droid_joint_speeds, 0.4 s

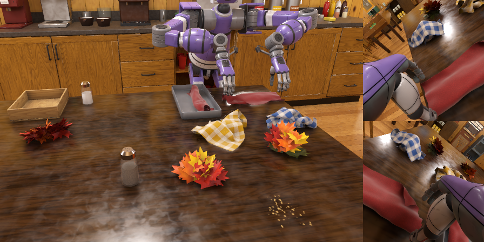R joints 115 42 -91 113 45 -76 77, 558 -101 809, 0 0 -100, 100 0 0, 70, tips 15 4 125, 21 89 126, 4 89 125, -13 90 122. L joints 132 46 -111 114 50 -64 82, 559 142 809, 0 1 -100, -100 -1 0, 70, tips 15 -5 124, 21 -89 126, 4 -89 125, -13 -90 122. Torso joints 300. Base. Camera 1755 -535 1258, -88 16 -44, 18 98 0

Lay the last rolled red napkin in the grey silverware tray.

[-0.10, 0.01, -0.04, 0.03, -0.13, 0.03, 0.07, 0.27, 0.000, 0.000, 0.000, 0.000, 0.000, 0.000, 0.000, 0.000, 0.000, 0.000, 0.000, 0.000, -0.11, 0.01, -0.02, 0.03, -0.15, 0.01, 0.09, 0.27, 0.000, 0.000, 0.000, 0.000, 0.000, 0.000, 0.000, 0.000, 0.000, 0.000, 0.000, 0.000, 0.000, 0.000, 0.000, 0.000]
